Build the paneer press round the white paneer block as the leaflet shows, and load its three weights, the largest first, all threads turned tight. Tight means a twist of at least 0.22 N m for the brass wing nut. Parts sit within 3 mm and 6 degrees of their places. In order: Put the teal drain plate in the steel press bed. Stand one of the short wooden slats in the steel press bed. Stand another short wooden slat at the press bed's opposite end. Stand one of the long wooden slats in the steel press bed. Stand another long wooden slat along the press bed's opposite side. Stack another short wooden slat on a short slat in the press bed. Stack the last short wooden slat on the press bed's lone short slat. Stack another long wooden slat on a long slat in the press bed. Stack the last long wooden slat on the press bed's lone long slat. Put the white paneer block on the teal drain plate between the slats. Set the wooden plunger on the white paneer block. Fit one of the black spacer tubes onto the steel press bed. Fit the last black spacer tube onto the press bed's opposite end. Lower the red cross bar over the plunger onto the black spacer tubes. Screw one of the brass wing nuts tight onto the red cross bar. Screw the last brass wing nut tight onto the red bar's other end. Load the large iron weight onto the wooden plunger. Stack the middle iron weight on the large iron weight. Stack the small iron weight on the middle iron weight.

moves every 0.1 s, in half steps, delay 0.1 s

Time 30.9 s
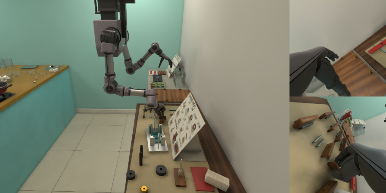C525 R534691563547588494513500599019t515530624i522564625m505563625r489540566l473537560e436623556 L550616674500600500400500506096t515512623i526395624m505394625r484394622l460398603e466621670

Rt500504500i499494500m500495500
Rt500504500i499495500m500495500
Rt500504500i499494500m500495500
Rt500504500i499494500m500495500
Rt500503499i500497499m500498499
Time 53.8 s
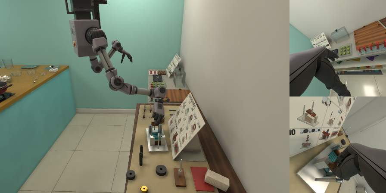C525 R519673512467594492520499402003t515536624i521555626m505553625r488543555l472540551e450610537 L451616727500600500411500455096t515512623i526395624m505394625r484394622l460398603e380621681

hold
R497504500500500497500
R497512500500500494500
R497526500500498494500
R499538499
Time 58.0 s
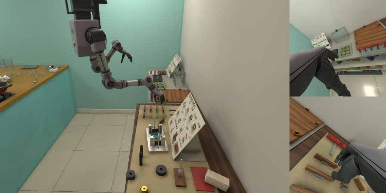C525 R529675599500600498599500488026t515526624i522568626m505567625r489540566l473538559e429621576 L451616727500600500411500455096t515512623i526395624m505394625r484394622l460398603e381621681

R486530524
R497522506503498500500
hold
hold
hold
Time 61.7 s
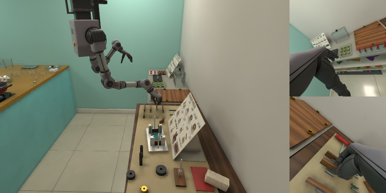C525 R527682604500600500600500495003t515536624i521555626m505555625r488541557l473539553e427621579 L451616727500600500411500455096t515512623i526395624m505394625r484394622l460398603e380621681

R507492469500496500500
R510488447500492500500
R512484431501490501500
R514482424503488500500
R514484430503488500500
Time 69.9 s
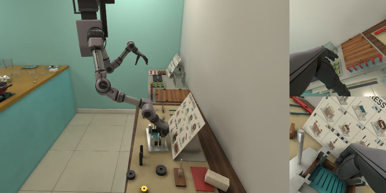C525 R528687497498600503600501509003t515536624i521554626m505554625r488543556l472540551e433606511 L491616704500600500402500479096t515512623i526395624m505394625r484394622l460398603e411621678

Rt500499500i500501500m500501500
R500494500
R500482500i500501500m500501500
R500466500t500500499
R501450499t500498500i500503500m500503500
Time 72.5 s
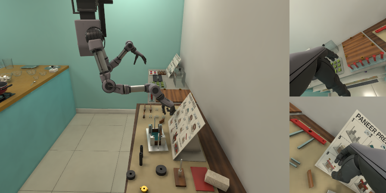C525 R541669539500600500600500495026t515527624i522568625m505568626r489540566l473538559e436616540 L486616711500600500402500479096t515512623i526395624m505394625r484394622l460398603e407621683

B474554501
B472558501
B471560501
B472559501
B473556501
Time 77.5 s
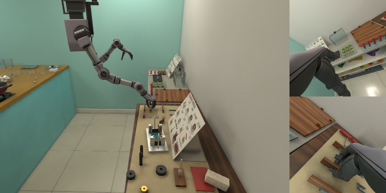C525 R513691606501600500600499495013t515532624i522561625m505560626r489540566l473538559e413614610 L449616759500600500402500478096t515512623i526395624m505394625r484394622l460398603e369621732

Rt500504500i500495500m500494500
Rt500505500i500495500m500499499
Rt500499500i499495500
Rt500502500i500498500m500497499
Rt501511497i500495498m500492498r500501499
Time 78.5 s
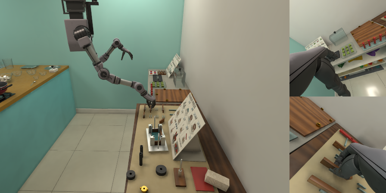C525 R513691606501600500600499495003t515537624i521555625m505555626r489540563l473538557e413614610 L449616759500600500402500478096t515512623i526395624m505394625r484394622l460398603e369621732

R500464500r500500497l500500498
R500462500
R500472500r500501497l500501498
R500486500
hold
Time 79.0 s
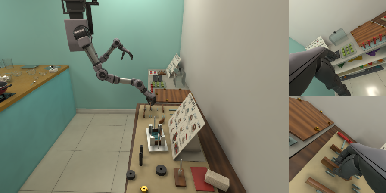C525 R513683605501600500600499495003t515537624i521555625m505555626r489540558l473538554e410615609 L449616759500600500402500478096t515512623i526395624m505394625r484394622l460398603e369621732

Ri499488495r500501499l500501498
hold
R494496497
R483490488r500501499l500501499
R468482475499498501500
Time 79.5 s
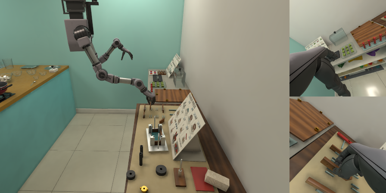C525 R512682605501600500600499495003t515537624i521555625m505555626r488542556l472539551e409616608 L449616759500600500402500478096t515512623i526395624m505394625r484394622l460398603e369621732

R453474464499496501500
R446468460500494500500
R443468460500494500500
R453472464
R467480473501498501500
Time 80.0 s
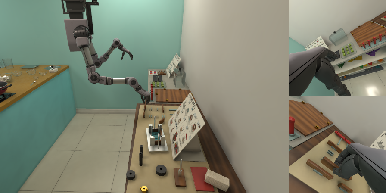C525 R499674595501600499600499499003t515537624i521555625m505555626r488543555l472540551e393619595 L449616759500600500402500478096t515512623i526395624m505394625r484394622l460398603e369621732

R479486484501498501500
hold
hold
hold
R500500500
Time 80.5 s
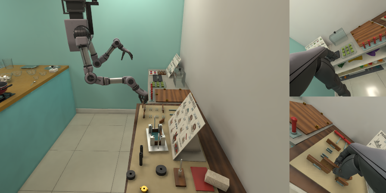C525 R496672593500600500600500500003t515537624i521555625m505555626r488543555l472540551e391618591 L449616759500600500402500478096t515512623i526395624m505394625r484394622l460398603e369621732

B501497500
B504490500
B508480499
B513469499
B517460499
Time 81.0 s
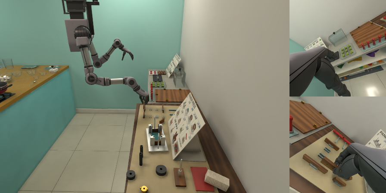C525 R500673586500600500600500499003t515537624i521555625m505555626r488543555l472540551e395618585 L453616753500600500402500479096t515512623i526395624m505394625r484394622l460398603e374621726

B521452499
B523446499
B525441499
B526438498
B527436498
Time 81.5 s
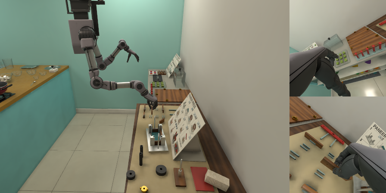C525 R518673560500600500600500499003t515537624i521555625m505555626r488543555l472540551e413618559 L472616727500600500402500479096t515512623i526395624m505394625r484394622l460398603e392621700

B526437498
B525439499
B524444499
B521451499
B518459499
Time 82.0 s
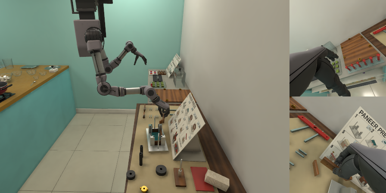C525 R537672532500600499600500498003t515537624i521555625m505555626r488543555l472540551e431618531 L491616699500600500402500480096t515512623i526395624m505394625r484394622l460398603e411621673

B514466499
B510476499
B505487499
hold
hold
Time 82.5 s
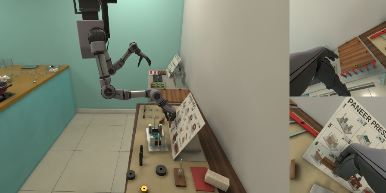C525 R543672521500600500600500498003t515537624i521555625m505555626r488543555l472540551e438618522 L498616689500600500402500480096t515512623i526395624m505394625r484394622l460398603e418621663

hold
hold
hold
R497484491
R495470477500498500500
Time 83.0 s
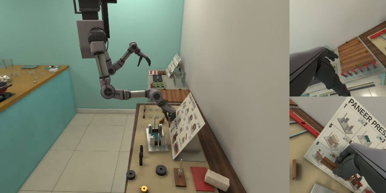C525 R543672522500600500600500498003t515537624i521555625m505555626r488543555l472540551e437618521 L498616689500600500402500480096t515512623i526395624m505394625r484394622l460398603e418621663

R486472444500494500500
R473484418500492500500
R448492415500492500500
R425492428500492500500
R407492447500494500500
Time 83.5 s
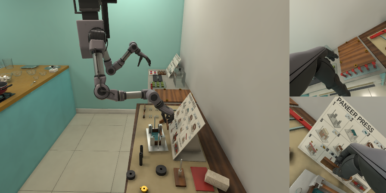C525 R533667504500600499600500504003t515537624i521555625m505555626r488543555l472540551e427609498 L498616689500600500402500480096t515512623i526395624m505394625r484394622l460398603e418621663

R398490461500494500500
R400494473500494500500
R409500478500494500500
R442516488
R475528496
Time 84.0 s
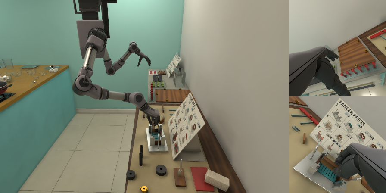C525 R510667497501600498600499509003t515537624i521555625m505555626r488543555l472540551e410591480 L498616689500600500402500480096t515512623i526395624m505394625r484394622l460398603e418620663

R496522501
R500508500
hold
hold
hold
hold
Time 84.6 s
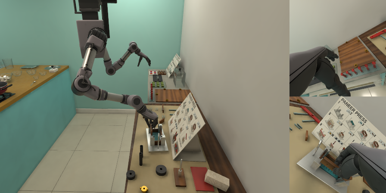C525 R509670497501600499600499509003t515537624i521555625m505555626r488543555l472540551e409593482 L498616689500600500402500480096t515512623i526395624m505394625r484394622l460398603e418621663

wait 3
R500500500497500500500
R500500500494500500500
R500502500494500500500
R500506500496500501500
R501508499
R503506500
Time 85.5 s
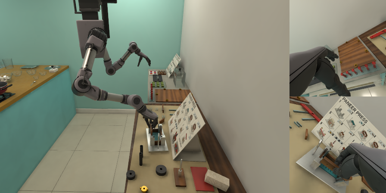C525 R509670496500600495600500509003t515537624i521555625m505555626r488543555l472540551e409595484 L498616689500600500402500480096t515512623i526395624m505394625r484394622l460398603e418621663

R503504500500498500500
hold
R500502503500498500500
hold
R499502501
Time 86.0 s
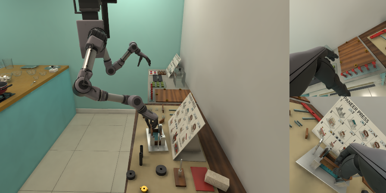C525 R509671497500600495599500510003t515537624i521555625m505555626r488543555l472540551e409596484 L498616689500600500402500480096t515512623i526395624m505394625r484394622l460398603e418621663

R499502501
R499502501500502500500
R499502501
R499502501500502500500
R499504501500502500500
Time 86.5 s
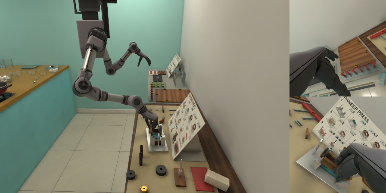C525 R509672497500600495600500509003t515537624i521555625m505555626r488543555l472540551e409596485 L498616689500600500402500480096t515512623i526395624m505394625r484394622l460398603e418621663

hold
R500504500501502499500
R501504499503500500500
R501504499503498500500
R501502499
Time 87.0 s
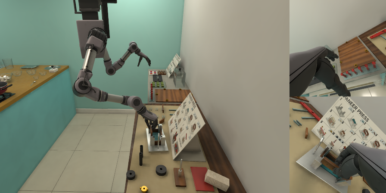C525 R509673497500600496600500508003t515537624i521555625m505555626r488543555l472540551e409597485 L498616689500600500402500480096t515512623i526395624m505394625r484394622l460398603e418621663

hold
hold
hold
R500510500503500500500
R499520499
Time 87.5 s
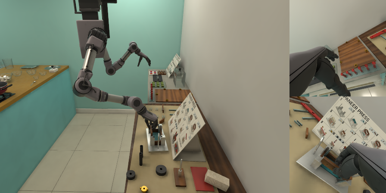C525 R509673497501600496600500509003t515537624i521555625m505555626r488543555l472540551e409597485 L498616689500600500402500480096t515512623i526395624m505394625r484394622l460398603e418621663

R500534497503500500500
R501544499
R501548501
R500544503
R499534501
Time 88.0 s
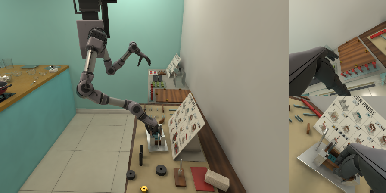C525 R509684497501600499600500509003t515537624i521555625m505555626r488543555l472540551e410604493 L498616689500600500402500480096t515512623i526395624m505394625r484394622l460398603e418621663

R500522500
R500510500
hold
hold
Rt503517494i499491496m500491496
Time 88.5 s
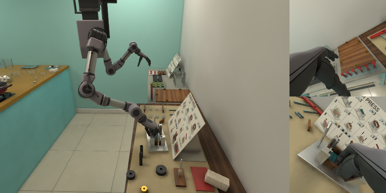C525 R509687497501600498600500509004t515537625i521556625m505555626r488543555l472540551e411606495 L498616689500600500402500480096t515512623i526395624m505394625r484394622l460398603e418621663

R500498500t501506498i500497499m500497499
Rt500499500i500501500m500501500
R500494500
R500482500i500501500m500501500
R500468500t500500499i500501500
R501458499t500498500i500503500m500503500
R500452500t500494500i501506500m500508499r500499503l500499502
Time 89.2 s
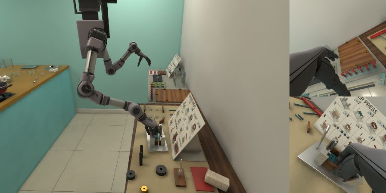C525 R509682497501600498600499509008t515534624i521558626m505557627r488543555l472540551e410602491 L498616689500600500402500480096t515512623i526395624m505394625r484394622l460398603e418621663

R500446500500498500500t500491500i501509500m500510499r500498506l500499504
R503450503500494500500t500493500r500498508l500499505
R518466516497476500500t500497500l500499505
R536486530494456500500r500500504l500499504
R548496543492442497500l500499503
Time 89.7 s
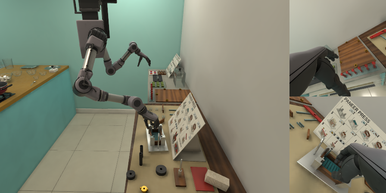C525 R511672499501600497598500521026t515526624i522567626m505567625r489540564l473538557e413597484 L498616689500600500402500480096t515512623i526395624m505394625r484394622l460398603e418621663

R548498543492438497500r500500502l500499502
R547498544493434496500
R544498544492434494500
R541500547493434493500
R538500547493434493500
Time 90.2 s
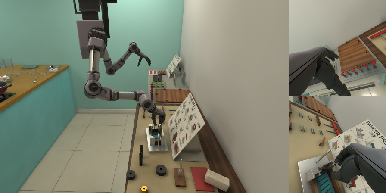C525 R524671510509599492571500570026t515526625i522567626m505567625r489540566l473537559e427603491 L498616689500600500402500480096t515512623i526395624m505394625r484394622l460398603e418621663

R532500546495434491500
R528498548495434491500
R522500547496434493500
R518500549497434491500
R511500550499434490500
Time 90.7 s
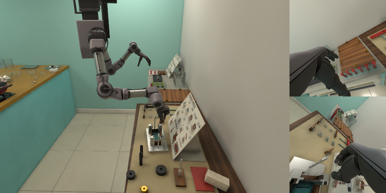C525 R532671523520598496519500598026t515526625i522567626m505567625r489540566l473537559e443608502 L498616689500600500402500480096t515512623i526395624m505394625r484394622l460398603e418621663

R505500553500434492500
R501500554500434492500
R498500554502434490500
R494502552503434492500
R494504552504436493500
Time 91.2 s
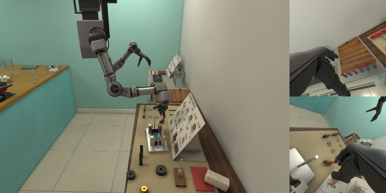C525 R533671535527596510466500594026t515526625i522567626m505567625r489540566l473537559e452610512 L498616689500600500402500480096t515512623i526395624m505394625r484394622l460398603e418621663

R497518549503442494500
R497536541502452496500
R496542525501472499500
R497540508500488500500
R499526499
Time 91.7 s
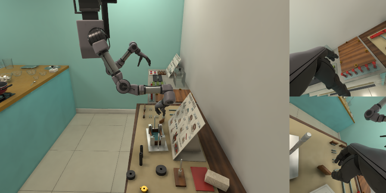C525 R531677547523594525428499569026t515526625i522567626m505567625r489540566l473537559e464610527 L498616689500600500402500480096t515512623i526395624m505394625r484394622l460398603e418621663

hold
hold
hold
R500514500
R503528500499502499500
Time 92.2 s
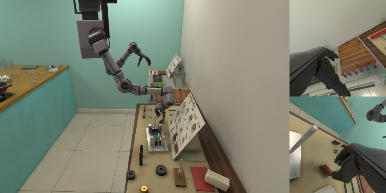C525 R531681547523594525427500568026t515526625i522567626m505567625r489540566l473537559e466610529 L498616689500600500402500480096t515512623i526395624m505394625r484394622l460398603e418621663

R503536500
R503538500
R501536501
R501528501
R500516500
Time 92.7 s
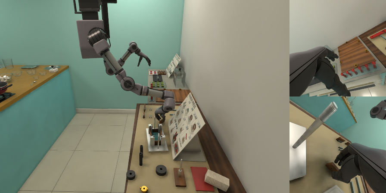C525 R532690548524594525427500569026t515526625i522567626m505567625r489540566l473537559e470608532 L498616689500600500402500480096t515512623i526395624m505394625r484394622l460398603e418621663

hold
hold
hold
Rt500504500i500496500m500496500
Rt500506500i499494500m500495500
Ri499494500m500494500
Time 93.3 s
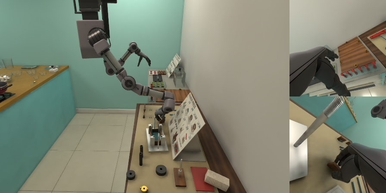C525 R532691547524594525427500569022t515528625i522565626m505565626r489540566l473537559e472607533 L498616689500600500402500480096t515512623i526395624m505394625r484394622l460398603e418621663

Rt500505500i499494500m500494500
Rt500505500i499494500m500494500
Rt500505500i499494500m500494500
Rt500505500i499493500m500494500
Rt500501499i500498499m500499499
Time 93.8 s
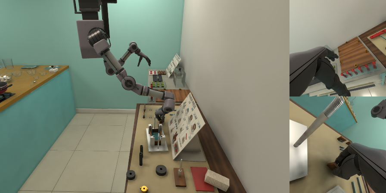C525 R532691547524594525427500569006t514535625i521556627m505556626r489540566l473537559e472607533 L498616689500600500402500480096t515512623i526395624m505394625r484394622l460398603e418621663

Rt501510496i500495497m500496497r500500499l500500499
Rt502519493i499491496m500493496r500500497l500500498
Rt503524490i499488495m500490495l500500497
Rt503523491r500500497
R500490500r500500497l500500498
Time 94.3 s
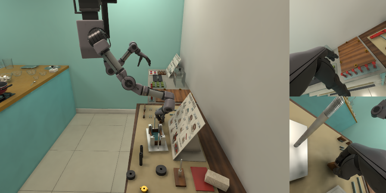C525 R532691547524594525427500569003t514537624i521556626m505556625r489540563l473537557e472607533 L498616689500600500402500480096t515512623i526395624m505394625r484394622l460398603e418621663

R500474500t503521492l500500498
R499464499r500500497l500500498
R499462499
R500472500r500501497l500501498
hold
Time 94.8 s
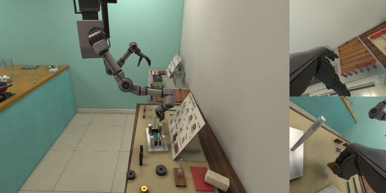C525 R532684547524594524427501569003t514537624i521556626m505556625r489540559l473537554e467609530 L498616689500600500402500480096t515512623i526395624m505394625r484394622l460398603e418621663

hold
Rr500501498l500501498
hold
R500490500
R500474500
R500450494
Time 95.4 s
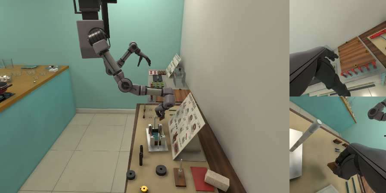C525 R532682547524594525427500569003t514537624i521556626m505556625r488542556l472539551e466610530 L498616689500600500402500480096t515512623i526395624m505394625r484394622l460398603e418621663

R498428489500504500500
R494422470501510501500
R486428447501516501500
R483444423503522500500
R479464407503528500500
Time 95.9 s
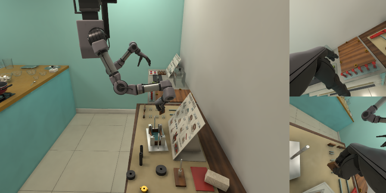C525 R530664540526594522433501574003t514537624i521556626m505556625r488542556l472539551e456609512 L498616689500600500402500480096t515512623i526395624m505394625r484394622l460398603e418621663

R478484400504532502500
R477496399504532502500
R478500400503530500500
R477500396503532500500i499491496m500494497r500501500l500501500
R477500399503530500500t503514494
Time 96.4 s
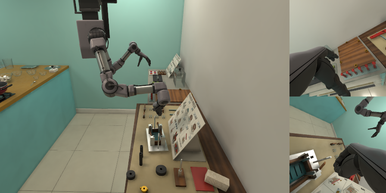C525 R525661514531594516456499590000t515544622i521552624m505550623r488542556l472539551e445596487 L498616689500600500402500480096t515512623i526395624m505394625r484394622l460398603e418621663

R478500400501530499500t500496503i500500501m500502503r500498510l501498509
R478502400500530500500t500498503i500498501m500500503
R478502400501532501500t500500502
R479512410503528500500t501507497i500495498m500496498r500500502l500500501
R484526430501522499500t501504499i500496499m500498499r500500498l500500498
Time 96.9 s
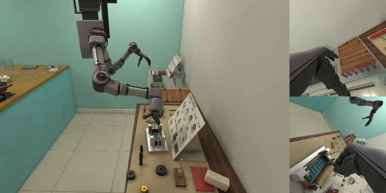C525 R520661490533594510480497598000t514542625i521553626m505551626r489540565l473537559e439583475 L498616689500600500402500480096t515512623i526395624m505394625r484394622l460398603e418621663

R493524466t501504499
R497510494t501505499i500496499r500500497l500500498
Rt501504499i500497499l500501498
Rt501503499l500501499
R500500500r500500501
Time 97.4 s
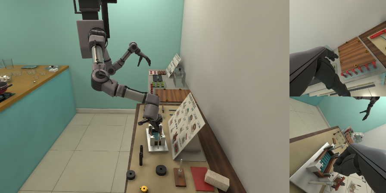C525 R518665481535593507490496599000t515542625i521552626m505550625r489540562l473538557e439582474 L498616689500600500402500480096t515512623i526395624m505394625r484394622l460398603e418621663

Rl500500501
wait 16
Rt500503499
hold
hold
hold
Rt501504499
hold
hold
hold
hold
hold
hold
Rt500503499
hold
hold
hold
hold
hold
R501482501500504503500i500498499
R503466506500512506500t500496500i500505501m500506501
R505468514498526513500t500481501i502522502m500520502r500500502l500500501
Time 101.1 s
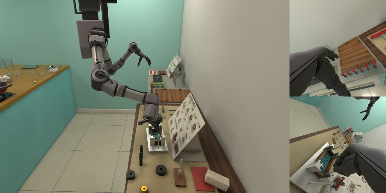C525 R518662481534594506492496600000t514542625i521552626m505550625r489540563l473538557e438578471 L498616689500600500402500480096t515512623i526395624m505394625r484394622l460398603e418621663

R508480529499542520500t500468500i503528500m500531501r500500503l500500502
R509488536502552526500i502524498m500523499
R510488534505554528500i501514498m500515498
R510490531508554529500
R512490533509556527500
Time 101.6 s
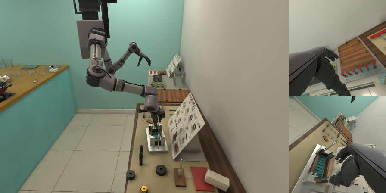C525 R519658488514599497532498595057t514510625i524583626m505582625r489540566l473538559e435575469 L498616689500600500402500480096t515512623i526395624m505394625r484394622l460398603e418621663

R510492531512558527500t501499500
R512492530515556525500
R510492529518556522500
R510492529519556520500
R508492526519552518500
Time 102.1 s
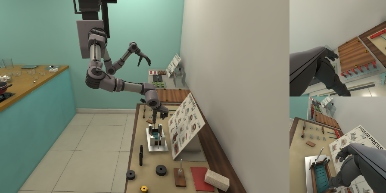C525 R521656495493600507571501570060t515509625i524584626m505584625r489540566l473538559e434577470 L498616689500600500402500480096t515512623i526395624m505394625r484394622l460398603e418621663

R505494523519546515500
R504494519517536512500
R502496511512524508500
R503498506506514503500
hold
